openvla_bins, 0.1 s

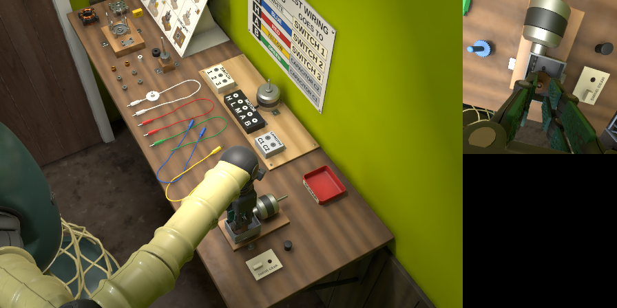R 21 163 1318, 2 60 80, 48 70 -53, 19. Camera 1246, -2 -60 -80

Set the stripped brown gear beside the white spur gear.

128 131 132 128 128 128 43
